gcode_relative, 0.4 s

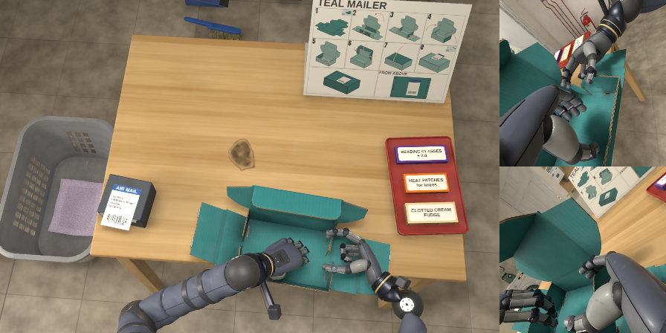R 428 -162 831, 11 99 -10, 99 -13 -11, 71, tips 15 4 124, 24 90 126, 7 89 125, -10 40 67, -21 39 60. L 377 -59 834, 6 -4 -100, -53 84 -7, 54, tips 15 -12 125, 21 -82 126, 4 -82 126, -12 -82 121, -28 -84 109. Base. Camera 95 11 2124, 39 3 -92, 5 -100 -1

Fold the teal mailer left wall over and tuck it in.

T1 G91 G1 X0.0 Y-0.3 Z-0.6 A0.0 B0.0 C0.0 S72.6
T1 M100 (middle) -1.2 1.1 0.3
T2 G91 G1 X-76.0 Y-13.5 Z-5.1 A-4.4 B-2.7 C-4.6 S55.0
